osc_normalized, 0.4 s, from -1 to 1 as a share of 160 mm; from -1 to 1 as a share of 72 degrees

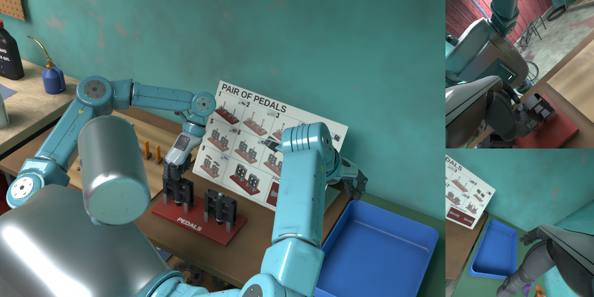R 422 -340 362, 0 0 -100, 97 -26 0, 96, tips 15 -12 123, 21 106 124, 4 106 125. L 472 146 116, 1 1 -100, 99 15 1, 11, tips 18 -28 107, 18 -65 108, 7 -43 68. Base. Camera -293 -671 1067, 61 52 -60, 66 -75 1

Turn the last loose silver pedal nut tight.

[0.000, 0.000, 0.000, 0.000, 0.000, 0.000, -1.00, 0.000, 0.000, 0.000, 0.000, 0.000, 0.000, 0.000, 0.000, 0.000, 0.014, 0.003, -0.002, -0.001, -0.002, 0.640, 0.76, 0.000, 0.000, 0.000, 0.000, 0.000, 0.000, -0.006, -0.003, 0.023, 0.000, 0.000, 0.000]
